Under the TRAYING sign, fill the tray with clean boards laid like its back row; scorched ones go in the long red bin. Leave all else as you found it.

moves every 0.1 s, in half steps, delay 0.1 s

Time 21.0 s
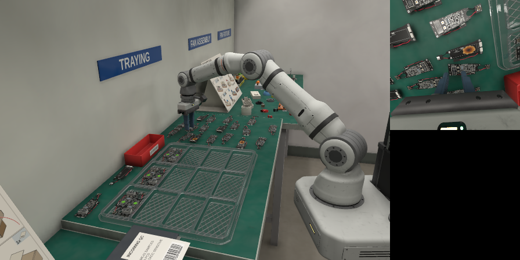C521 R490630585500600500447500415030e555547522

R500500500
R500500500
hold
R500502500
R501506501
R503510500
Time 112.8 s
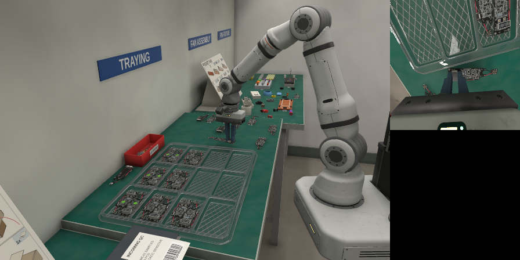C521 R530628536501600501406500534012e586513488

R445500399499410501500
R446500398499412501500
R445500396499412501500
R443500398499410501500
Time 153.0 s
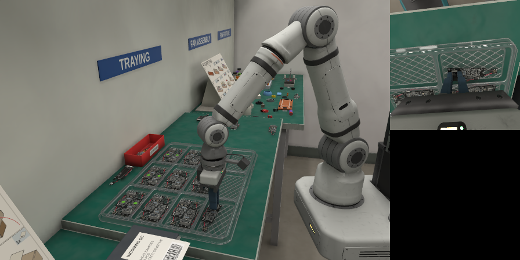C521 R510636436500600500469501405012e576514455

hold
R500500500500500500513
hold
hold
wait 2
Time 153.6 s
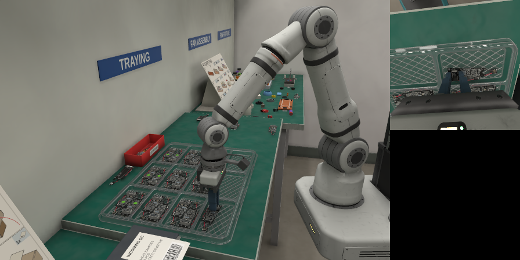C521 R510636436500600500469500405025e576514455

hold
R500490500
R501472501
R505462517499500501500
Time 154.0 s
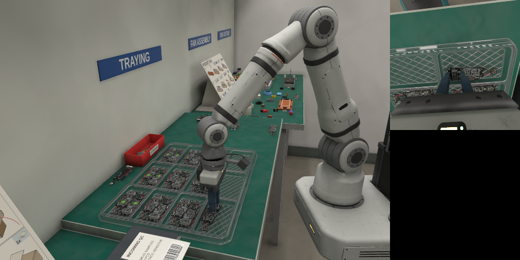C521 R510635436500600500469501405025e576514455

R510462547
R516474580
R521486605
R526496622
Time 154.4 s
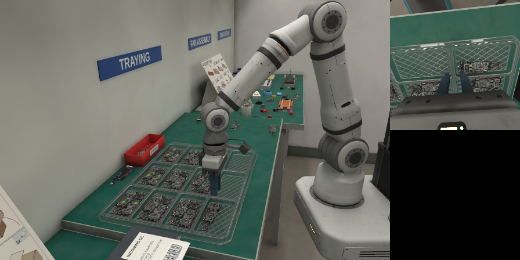C521 R513628450500600500469499405025e585511461

R528500633
R528500636
R528500636501498499500
R527500637
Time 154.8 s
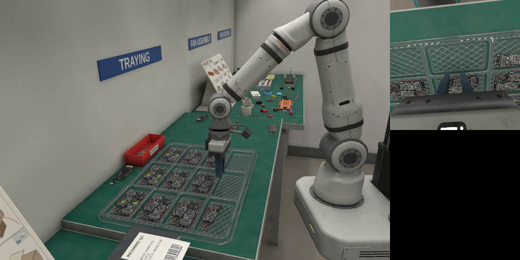C521 R518628474500600499469499405025e588510467

R528502639
R528502639
R527500637
R527500637
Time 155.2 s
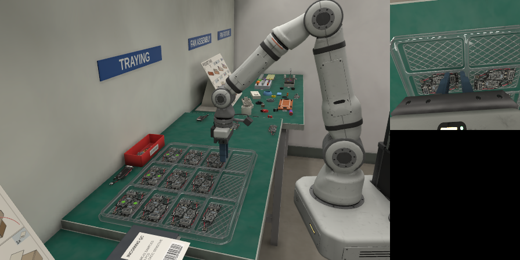C521 R523628502500600499470499405025e590510474

R527500637
R528500639500498500500
R528500639
R528502639
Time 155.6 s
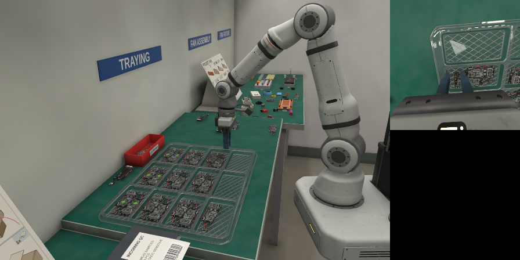C521 R529628529500600499471499404025e587512484

R527502637
R525502639
R526500640
R526500640
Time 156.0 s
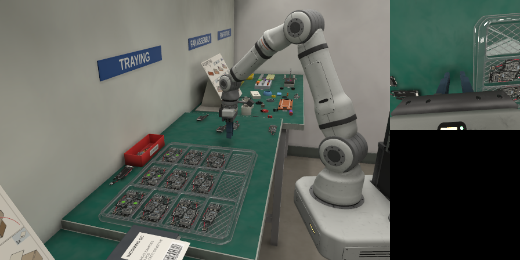C521 R534629557500600499471499404025e585516497

R528500639503498500500
R527502635
R524502629
R521504616
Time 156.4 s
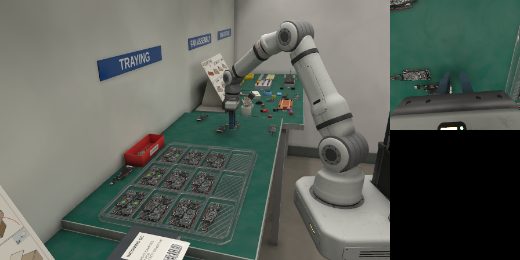C521 R540629587500600499471499404025e583526517

R519506599
R514510576
R510514553
R504512531
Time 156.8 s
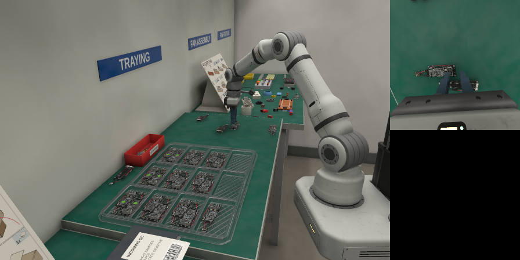C521 R544631603500600499472499404025e582534527

hold
hold
R500500500
R500500500
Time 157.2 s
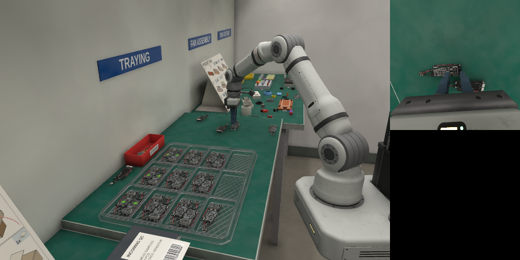C521 R544631605500600500472500404025e582535529

hold
R501506499500498500500
R503512497
R503518497500498500500
R501520499
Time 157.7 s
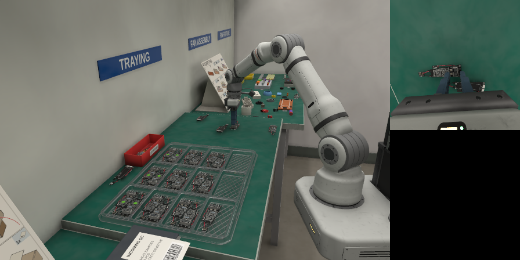C521 R544633605500600500472500404025e582535529

R500520500
R500516500
R500508500
hold
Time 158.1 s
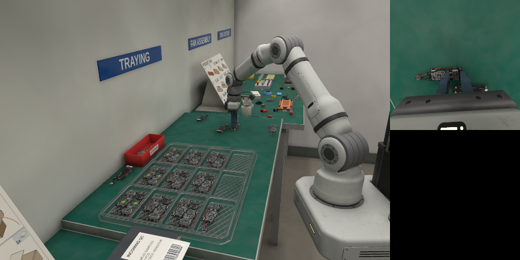C521 R544636605500600500473500404025e581536530

R500500500
hold
hold
R500500500500500500484
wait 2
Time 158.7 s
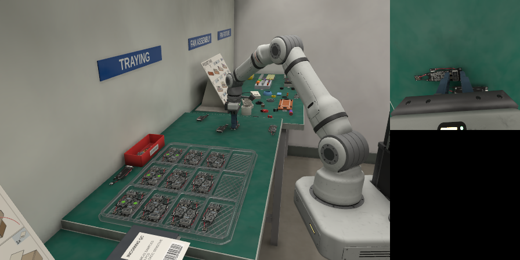C521 R544637605500600500473500404021e581537530

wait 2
R500500500500500500497
R500490500500500500497
R500470500500500500497
R497458484500500500505
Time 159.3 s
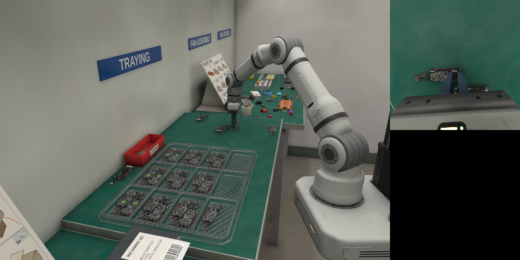C521 R544636605500600500473500404012e581536530

R492460456
R486474421
R482486396
R478494377
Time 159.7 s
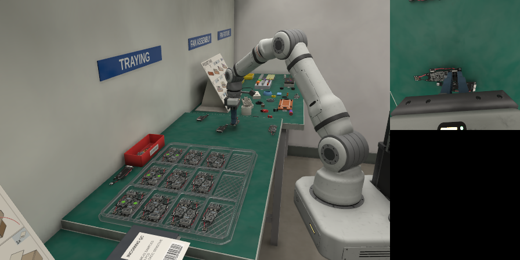C521 R543629597500600500473500404012e583530523

R479498369
R479498366
R477500367
R477500367499502499500
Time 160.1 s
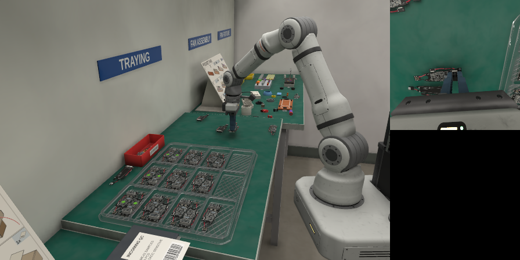C521 R538629571500600500473500404012e584520507

R477500367
R477498367
R477498367499500501500
R477500367
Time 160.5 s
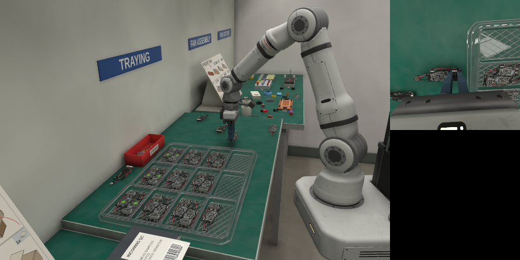C521 R534628544501600501472501404012e587514492

R477500367
R476500368
R476500368497502500500
R476498368
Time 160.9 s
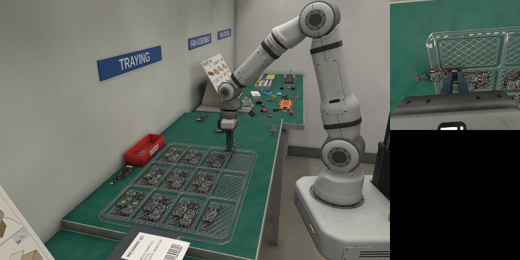C521 R529629517500600501472501404012e590510479

R475498367
R475500367
R475500367500502500500
R475498367
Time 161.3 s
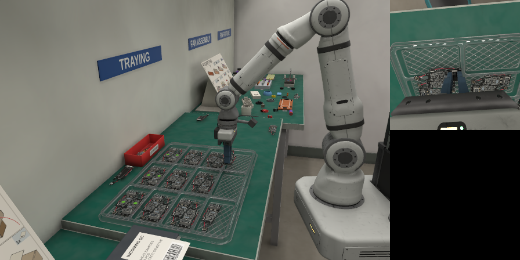C521 R524629487500600500471500404012e593509470

R475498367
R475500367
R475500367
R473498365
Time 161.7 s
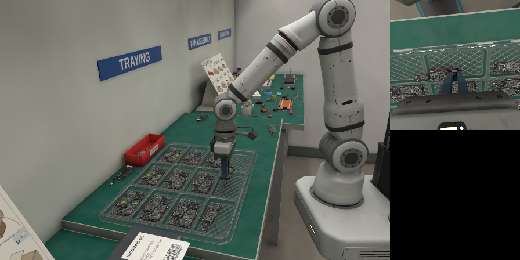C521 R520628464500600501470501405012e591509465

R473498365
R475500367
R476500371499502501500
R476500384
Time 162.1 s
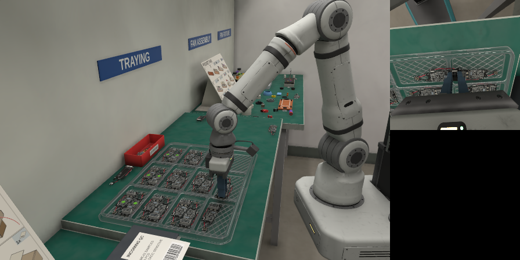C521 R516628437500600501470501405012e585511458

R478502401
R483504421
R488504441
R492504464
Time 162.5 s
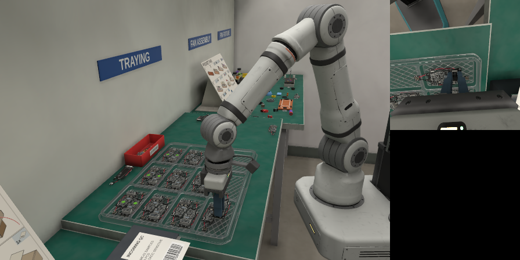C521 R512629417500600500469500405012e579514449

hold
hold
hold
hold
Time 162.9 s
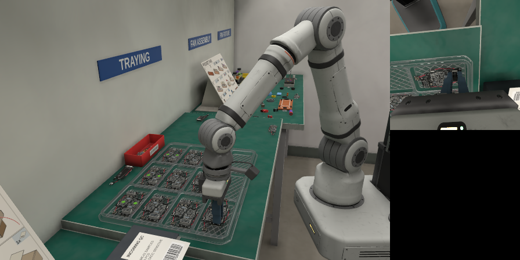C521 R511629412500600500469500405012e577515447

R500514500
R500528500
R500536500
R501530501
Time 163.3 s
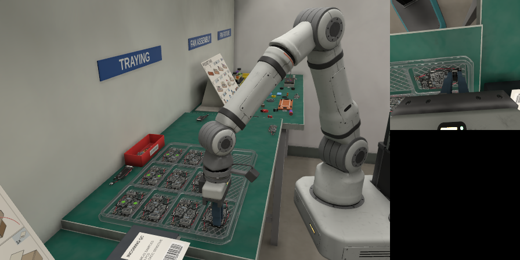C521 R511632412500600500469500405012e576515447

R501518501
hold
hold
hold
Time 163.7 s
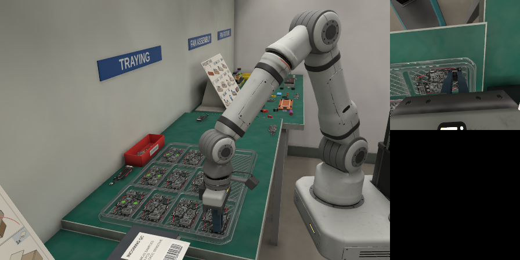C521 R511636413500600500469500405012e574517445

hold
R501498499500502500513
hold
R500500500
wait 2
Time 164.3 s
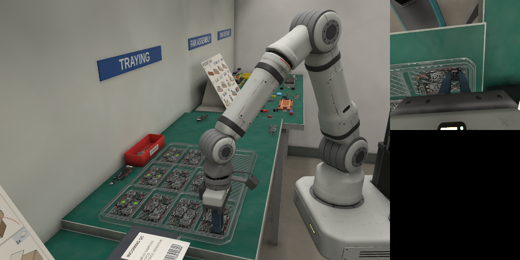C521 R511636412500600500469500405022e574517445

hold
R500496500
R501482501
R503466506
R508460530
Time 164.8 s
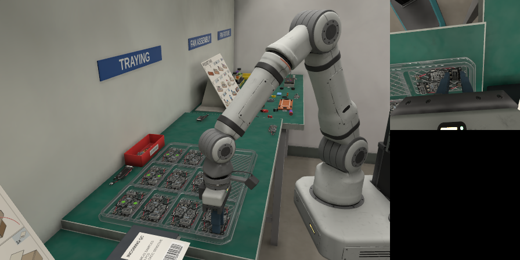C521 R511635412500600500469500405025e575516446

R517466560
R525480593
R532492614501498499500
R534498625
